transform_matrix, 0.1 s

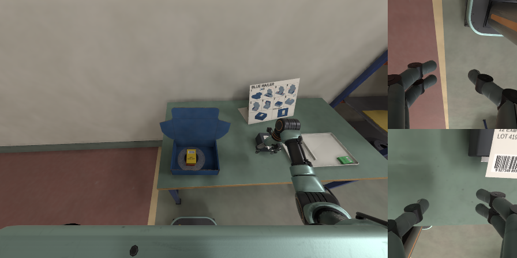R 494 -414 921, 0 0 -100, 6 -100 0, 67, tips 0 -43 145, 12 41 147, -12 41 146. L -144 286 701, -24 0 -97, 0 -100 0, 44, tips 0 31 145, 12 -30 147, -12 -30 147. Base. Head 0 52. Camera 126 1 1596, 62 0 -78, 0 -100 0
right matrix: 0.998 0.062 0.005 0.494 0.062 -0.998 -0.001 -0.414 0.005 0.001 -1.000 0.921; gripper: 0.067; thumb: 0.000 -0.043 0.145; index: 0.012 0.041 0.147; middle: -0.012 0.041 0.146
left matrix: 0.971 0.001 -0.241 -0.144 0.002 -1.000 0.002 0.286 -0.241 -0.003 -0.971 0.701; gripper: 0.044; thumb: 0.000 0.031 0.145; index: 0.012 -0.030 0.147; middle: -0.012 -0.030 0.147
base: 0.000 0.000 0.000
head: 0.000 0.900

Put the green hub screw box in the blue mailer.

right matrix: 0.998 0.062 0.005 0.494 0.062 -0.998 -0.002 -0.414 0.005 0.002 -1.000 0.921; gripper: 0.068; index: 0.012 0.042 0.147; middle: -0.012 0.042 0.146
left matrix: 0.971 0.001 -0.240 -0.144 0.002 -1.000 0.001 0.286 -0.240 -0.002 -0.971 0.701; index: 0.012 -0.030 0.146
base: 0.022 -0.058 -0.001
head: -0.002 0.899
